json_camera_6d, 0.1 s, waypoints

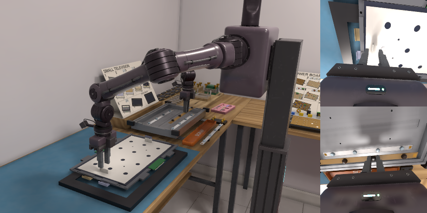R 152 21 1777, -4 95 30, 47 -25 85, 14. L -218 218 1177, -3 95 30, 47 -25 85, 29. Base. Camera 604, 3 -96 -29
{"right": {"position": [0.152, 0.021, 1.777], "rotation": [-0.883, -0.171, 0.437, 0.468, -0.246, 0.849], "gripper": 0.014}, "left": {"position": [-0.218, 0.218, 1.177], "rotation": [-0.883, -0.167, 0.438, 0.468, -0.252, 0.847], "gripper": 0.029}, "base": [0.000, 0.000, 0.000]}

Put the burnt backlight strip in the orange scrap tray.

{"right": {"position": [0.206, 0.037, 1.733], "rotation": [-0.885, -0.169, 0.434, 0.465, -0.248, 0.850], "gripper": 0.000}, "left": {"position": [-0.219, 0.219, 1.176], "rotation": [-0.886, -0.169, 0.432, 0.462, -0.243, 0.853], "gripper": 0.029}, "base": [0.000, 0.000, 0.000]}
